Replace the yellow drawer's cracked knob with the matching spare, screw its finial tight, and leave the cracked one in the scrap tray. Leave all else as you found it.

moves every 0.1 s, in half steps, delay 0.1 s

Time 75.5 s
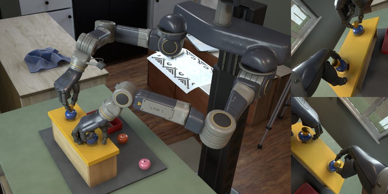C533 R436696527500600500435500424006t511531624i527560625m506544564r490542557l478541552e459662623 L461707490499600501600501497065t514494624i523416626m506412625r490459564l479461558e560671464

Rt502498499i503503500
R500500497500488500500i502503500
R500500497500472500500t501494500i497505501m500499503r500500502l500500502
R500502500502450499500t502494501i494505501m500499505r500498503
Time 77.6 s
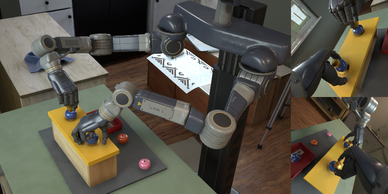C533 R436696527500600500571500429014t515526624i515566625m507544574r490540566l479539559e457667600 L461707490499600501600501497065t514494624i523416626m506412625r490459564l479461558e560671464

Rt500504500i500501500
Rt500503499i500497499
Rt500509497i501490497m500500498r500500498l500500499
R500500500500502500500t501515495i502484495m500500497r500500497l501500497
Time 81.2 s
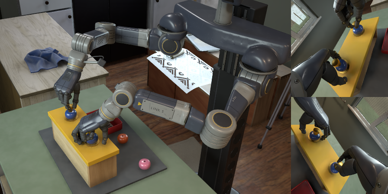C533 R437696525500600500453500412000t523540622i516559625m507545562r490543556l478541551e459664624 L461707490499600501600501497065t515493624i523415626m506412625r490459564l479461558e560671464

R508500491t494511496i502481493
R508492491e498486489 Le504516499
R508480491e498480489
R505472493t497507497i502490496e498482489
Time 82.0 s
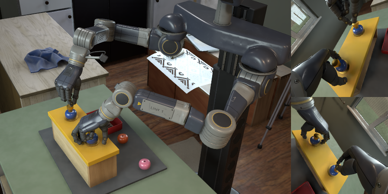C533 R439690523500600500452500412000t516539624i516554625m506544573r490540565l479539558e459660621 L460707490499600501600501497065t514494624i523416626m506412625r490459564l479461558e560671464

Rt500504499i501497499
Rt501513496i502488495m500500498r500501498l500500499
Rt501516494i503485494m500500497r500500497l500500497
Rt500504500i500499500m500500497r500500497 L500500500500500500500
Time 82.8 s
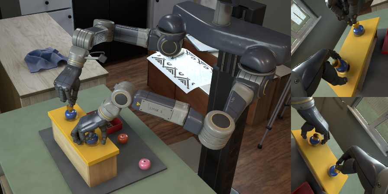C533 R439690523500600500452500412000t515540625i517552626m506544571r490541563l479539557e459659621 L460706490499600501600501497066t515494624i523413626m506413625r490459564l479461558e560671464

Rt500506498i500495498m500500501r499500500
Rt500498500i499503501 Lt501502500i501499499m500499500r500500502l500500501
Rt500481501i498519502m500500501r500500501l500500501 L503502500499500498500
Rt500469500i498530500m500500502r500500502 L503500500
R503498500t500471500i499528499l500500501 Lt501502500
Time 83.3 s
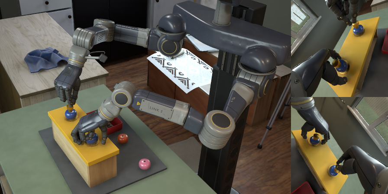C533 R439690523500600500452500412000t514540624i516554626m506544572r490541564l478539558e459659621 L460707490499600501600501497066t515493624i524412625m506412625r490459565l478461559e560671464

R503490500l501500501 L503492500t500501500
R503480500t500493499 L503480500m501499501
R505468503 L503458500t499500500
R508458509498502501500t501500500i500499500 L504442499
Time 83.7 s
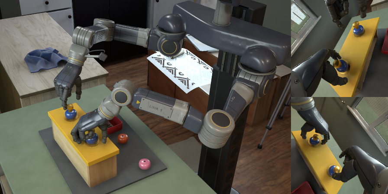C533 R439688523500600500452500412040t514509625i515585626m506544574r490541566l479539559e459658621 L460705490500600500600500497069t515495624i524412625m506411625r490459566l478461559e560670464

R515456529498508501500i500499499 L517428498m500501500e502460496
R524460551500514500500 L531418499498498501500e513454491
R524472548500512500500 L547420496e522458486
R518484532500506500500 L554430495500498500500
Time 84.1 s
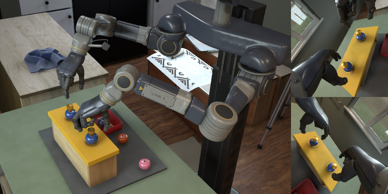C533 R441679529499600500447499415040t515509625i515584625m506544574r490541566l479539559e461654626 L463689489499600500600501498069t515495624i524412625m507412626r490459566l478461559e561661463

R510492515 L544452493502498499500
R504500505502502499500 L530472495
L514486498
hold
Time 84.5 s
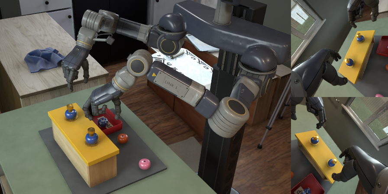C533 R444677534500600500444500417040t515509625i515584625m506544574r490541566l479539559e462653630 L472678488500600500600500499069t515495624i524412625m507412626r490459566l478461559e566656460

R503498500
hold
hold
hold
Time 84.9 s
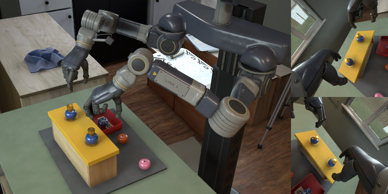C533 R443677533500600500444500417040t515509625i515584625m506544574r490541566l479539559e462653629 L473677488500600500600500499069t515495624i524412625m507412626r490459566l478461559e566656460

R504498502
R506496500 L503500500
L503500500
hold
hold
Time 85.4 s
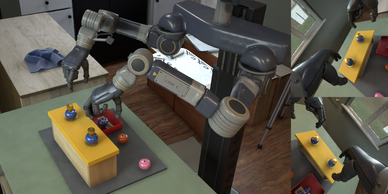C533 R444677533500600500444500417040t515509625i515584625m506544574r490541566l479539559e462652629 L473678488500600500600500499069t515495624i524412625m507412626r490459566l478461559e566656460

hold
L503500500
hold
hold
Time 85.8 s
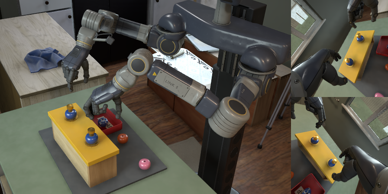C533 R444677533500600500444500417040t515509625i515584625m506544574r490541566l479539559e462652629 L473678488500600500600500499069t515495624i524412625m507412626r490459566l478461559e566656460

hold
hold
hold
hold
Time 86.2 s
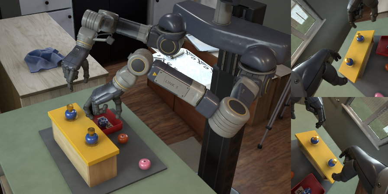C533 R444677533500600500444500417040t515509625i515584625m506544574r490541566l479539559e462652629 L473678488500600500600500499069t515495624i524412625m507412626r490459566l478461559e566656460

done
